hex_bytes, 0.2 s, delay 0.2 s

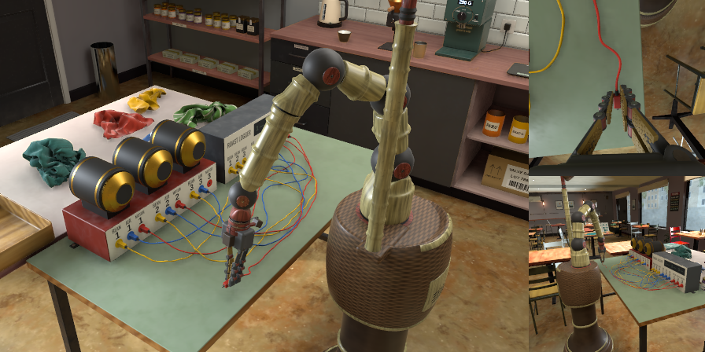R -83 1076 1197, -12 98 -13, 73 0 -68, 13. Base. Camera 1135, 1 51 86, 100 -1 0

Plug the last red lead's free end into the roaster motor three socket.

92062379C83E813970FFF800800800
